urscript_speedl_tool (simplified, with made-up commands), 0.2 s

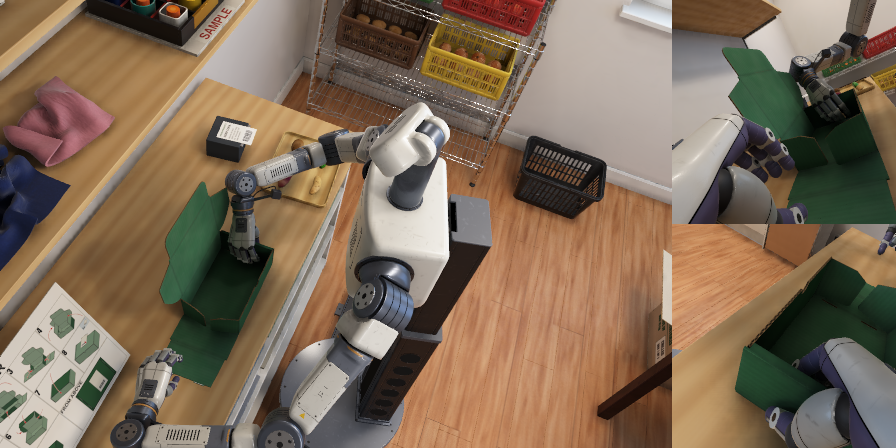R -7 1494 999, 31 95 -4, -14 1 -99, 2, tips 19 41 122, 21 59 126, 3 57 124, -12 55 121, -28 58 108. L -171 1425 603, 25 75 61, 4 62 -79, 33, tips 15 -22 124, 21 -70 125, 4 -71 125, -12 -72 122, -28 -74 110. Base. Camera 2366, 12 79 60, 99 -15 0

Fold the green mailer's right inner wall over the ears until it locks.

right: speedl(in_tool([-0.001, 0.000, 0.005, 0.00, 0.00, 0.00]), a=5)
right: rq_move(255)
right: set_thumb([0.000, 0.000, 0.000])
right: set_index([0.000, 0.000, 0.000])
right: set_middle([0.000, 0.000, 0.000])
right: set_ring([0.000, 0.000, 0.000])
right: set_little([0.000, 0.000, 0.000])
left: speedl(in_tool([-0.008, -0.016, 0.030, -0.16, -0.08, 0.70]), a=5)
left: rq_move(165)
left: set_thumb([0.000, 0.007, 0.002])
left: set_index([0.000, -0.006, 0.003])
left: set_middle([0.000, 0.000, 0.000])
left: set_ring([0.000, 0.000, 0.000])
left: set_little([0.000, 0.000, 0.000])
set_base([0.000, 0.000, 0.00])
